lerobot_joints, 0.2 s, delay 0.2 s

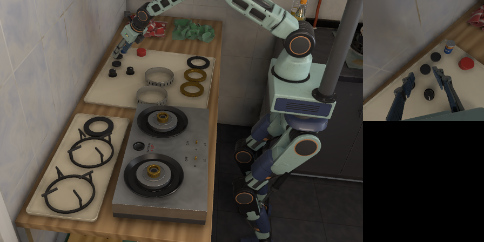R joints 3 58 -17 72 11 19 10, 769 -204 898, 50 -25 -83, -46 -89 0, 59. Torso joints 377. Base. Camera 302 1352 1785, 8 -78 -62, -99 -14 5
{"j1.pos": 3.0, "j2.pos": 57.6, "j3.pos": -16.5, "j4.pos": 71.9, "j5.pos": 10.6, "j6.pos": 19.3, "j7.pos": 10.1, "grip.pos": 43, "t1.pos": 376.7, "forward.pos": 0.0, "left.pos": 0.0, "turn_left.pos": 0.0}

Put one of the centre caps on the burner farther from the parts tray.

{"j1.pos": 10.1, "j2.pos": 68.3, "j3.pos": -16.2, "j4.pos": 55.0, "j5.pos": 11.1, "j6.pos": 23.7, "j7.pos": 9.7, "grip.pos": 43, "t1.pos": 376.7, "forward.pos": -0.1, "left.pos": 0.0, "turn_left.pos": 0.0}
